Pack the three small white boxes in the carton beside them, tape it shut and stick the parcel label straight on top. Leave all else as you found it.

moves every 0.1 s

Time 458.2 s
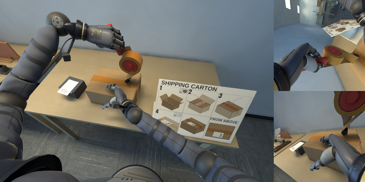C553 R456639345418553522510475596096t515488623i521605625m504607625r488607622l478598605e558626265 L476583370544572554412524541016t515471625i516440625m504441626r488445621l472445609e392590303 E512553

Lt501462483i504525488
hold
Rl491492504
Rl493492504 Lt502462483i502524489l498501500
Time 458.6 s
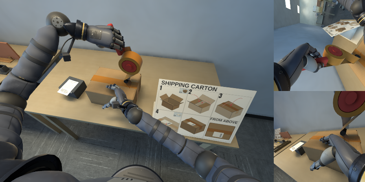C553 R456639345418553522510475596096t515488623i521605625m504607625r487607622l477598605e559626265 L476583370544572554412524541016t514471624i518440625m505441626r488444622l472445609e392590303 E512553

Rr497497500l492490504
Rl492490504
Li499523490l501500500
hold
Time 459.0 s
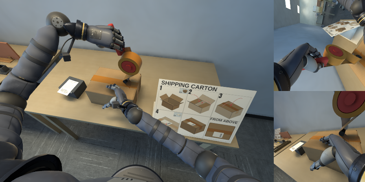C553 R456639345418553522510475596096t515488623i521605625m504607625r487606621l478598605e559626265 L476583370544572554412524541016t514471624i517440625m505441626r488443622l471444609e392590303 E512553

hold
Rr497498501 Li504525488r501509496l502501500
hold
Ll499501500
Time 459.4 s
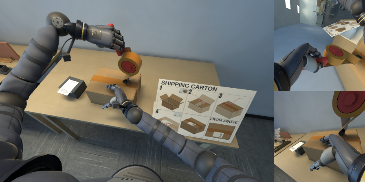C553 R456639345418553522510475596096t515488623i521605625m504607625r487607622l478598605e559626265 L476583370544572554412524541016t514472625i520440625m505441626r488443622l472444609e392590303 E512553

Lt503462483i500523489
R500505499
R500490499
R500474498l493491504e508491514 Li498522490r501510495
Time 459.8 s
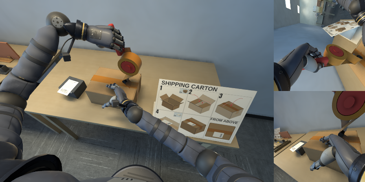C553 R456636345418553521510478597096t515488623i521605625m504607625r485605622l472591608e559626266 L476583370544572554412524541016t515472625i522441625m505441626r488443622l471444610e392589302 E512553

R501459497r501501500e509488518
R502451495r502502499l501507498e508487518 Li496519491m499505498
R502448493r502502499l502511496e506486518 Lt502459482i492512494l502501499
R502445491l502510496e504485520 L497493500
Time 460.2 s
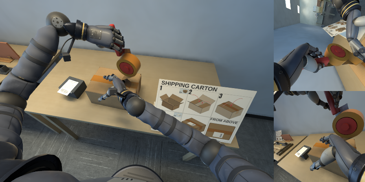C553 R457615343418553521511479597096t515488623i521605625m504607625r487607621l472598606e563621273 L476583370544572554412524541016t516472625i524441625m503441625r488442622l470444609e392590302 E512553

R503444490r501500500l500508496e502484520 L488477502i495517492
R503444489e499483520 L478463504t501462483i496522490m501506498l503502500
R503445488e497482520 L473459504499499500500
R504446485e495482521 L469470502497498502500t499463484i500524490r501510495
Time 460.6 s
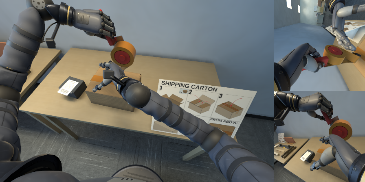C553 R458592338418553521511479597096t515488623i521605625m504607625r487607622l472604603e562614282 L466569372543573554411524540015t517470624i516439625m504441626r488444621l473445609e390583304 E512553

R505446483e493481521 L461491500494495506500i504526489r501508496l501501500
R506452480e493482517 L454510498490493510500
R507469473e497491508 L450518497489492511500
R508486472 L450519496489492511500t499462483i500523490l498500500
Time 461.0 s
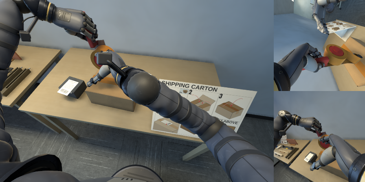C553 R461575328418553521511479597096t515488623i521605625m504607625r487607622l472604603e560607288 L446574371527584546405515528016t516472625i521441625m504441626r488444621l473445610e383577300 E512553

R506496483 L451518496489492511500
L457515497491493510500
R500501500 L475509498494496506500t499462483i504525489r500507496l501499500
hold
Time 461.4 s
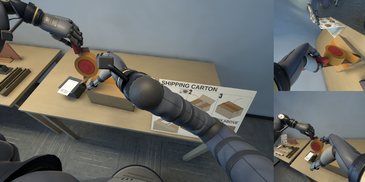C553 R462574326418553521511479597096t515488623i521605625m504607625r487607622l472604603e561608288 L431580370514592538402507519016t515471625i517440625m504441626r488444621l472444610e378573295 E512553

hold
Lt499462483i502524489r501507497l500501499
hold
hold
